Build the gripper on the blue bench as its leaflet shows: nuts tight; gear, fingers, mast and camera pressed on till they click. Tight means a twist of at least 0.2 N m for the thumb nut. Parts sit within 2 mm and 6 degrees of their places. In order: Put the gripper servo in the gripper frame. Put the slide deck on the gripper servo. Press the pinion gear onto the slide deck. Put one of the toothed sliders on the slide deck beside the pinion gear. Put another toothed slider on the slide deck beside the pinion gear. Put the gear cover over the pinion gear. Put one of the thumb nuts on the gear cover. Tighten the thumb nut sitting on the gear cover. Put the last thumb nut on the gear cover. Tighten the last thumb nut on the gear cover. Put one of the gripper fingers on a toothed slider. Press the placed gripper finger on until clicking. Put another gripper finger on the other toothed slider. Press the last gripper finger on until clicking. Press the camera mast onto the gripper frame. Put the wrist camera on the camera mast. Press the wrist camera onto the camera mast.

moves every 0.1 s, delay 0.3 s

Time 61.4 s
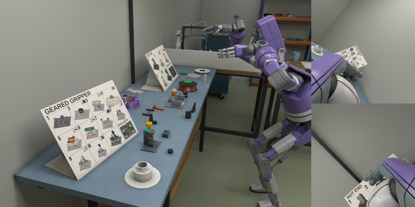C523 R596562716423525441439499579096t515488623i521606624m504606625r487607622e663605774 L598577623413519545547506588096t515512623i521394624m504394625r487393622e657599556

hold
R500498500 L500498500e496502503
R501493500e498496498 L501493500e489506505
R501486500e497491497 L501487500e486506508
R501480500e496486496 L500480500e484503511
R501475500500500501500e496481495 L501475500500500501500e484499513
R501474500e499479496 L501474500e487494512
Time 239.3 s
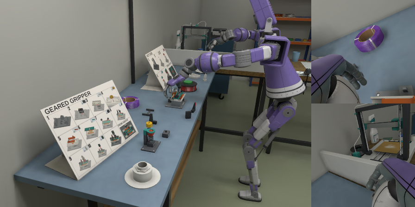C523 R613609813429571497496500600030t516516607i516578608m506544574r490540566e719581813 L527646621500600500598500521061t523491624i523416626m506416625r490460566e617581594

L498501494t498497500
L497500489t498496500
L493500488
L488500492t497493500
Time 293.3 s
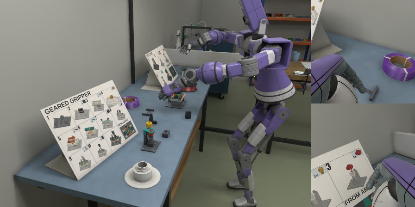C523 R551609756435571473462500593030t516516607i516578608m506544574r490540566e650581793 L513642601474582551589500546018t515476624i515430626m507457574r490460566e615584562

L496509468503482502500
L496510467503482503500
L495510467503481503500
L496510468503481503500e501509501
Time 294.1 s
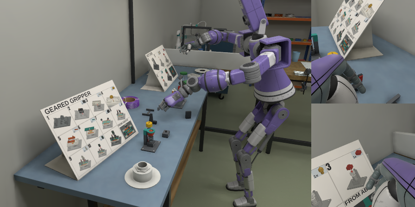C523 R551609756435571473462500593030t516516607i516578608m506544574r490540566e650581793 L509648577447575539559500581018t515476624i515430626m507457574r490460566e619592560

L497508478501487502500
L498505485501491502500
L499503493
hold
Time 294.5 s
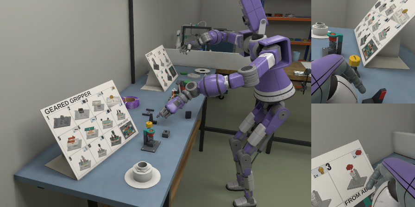C523 R551609756435571473462500593030t516516607i516578608m506544574r490540566e650581793 L507652564435571526537500593018t515476624i515430626m507457574r490460566e618597561

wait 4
L500500499
hold
hold
hold
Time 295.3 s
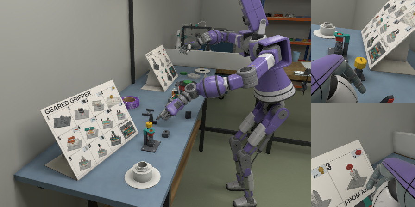C523 R551609756435571473462500593030t516516607i516578608m506544574r490540566e650581793 L506653561433570522531500595018t515476624i515430626m507457574r490460566e617598563

L497505501
L494512502
L491518504
L490520504
L491516503
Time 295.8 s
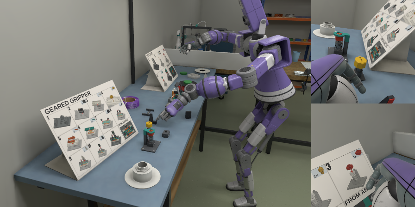C523 R551609756435571473462500593030t516516607i516578608m506544574r490540566e650581793 L505655561433570522531500595018t515476624i515430626m507457574r490460566e617599563

L495509501e492502510
L498503501
hold
hold
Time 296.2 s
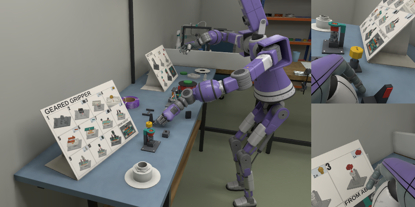C523 R551609756435571473462500593030t516516607i516578608m506544574r490540566e650581793 L501662562433570523532500595018t515476624i515430626m507457574r490460566e612603569

hold
Lt501497500i500504500
Lt500495500i500506500
Lt500495500i500506500
Lt500496500i500507500
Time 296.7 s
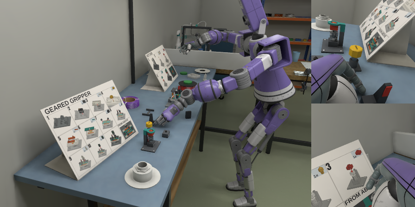C523 R551609756435571473462500593030t516516607i516578608m506544574r490540566e650581793 L501663562433570523531500595017t515476624i515431626m507457574r490460566e611603570

Lt500496500i500507500
Lt500496500i501507500
Lt500496500i501506500
Lt500497499i501506498
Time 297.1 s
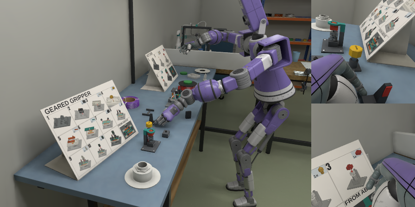C523 R551609756435571473462500593030t516516607i516578608m506544574r490540566e650581793 L501662562433570522531500595007t515470624i515439626m507457574r490460566e611603570

L500501500t501492497i502509496m500500498r500500498
Lt501488496i502512495m500500497r500500497
Lm500500497r500500497
Lt501488497m500500497r500500497
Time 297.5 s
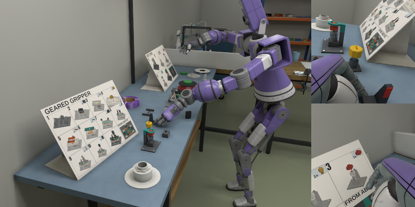C523 R551609756435571473462500593030t516516607i516578608m506544574r490540566e650581793 L501662562433570522531500595005t515470625i516442626m507457574r490460566e611603570

Lm500500497r500500497
Lm500500497r500500497
hold
Lm500500497r500499497
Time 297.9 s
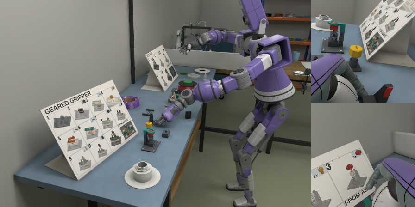C523 R551609756435571473462500593030t516516607i516578608m506544574r490540566e650581793 L501663562433570522531500595004t515469624i516443626m507456570r490460562e611603570

L500497500
L500493500m500500497
L500485500r500499499
L501479502
L506474510m500499498r500499499
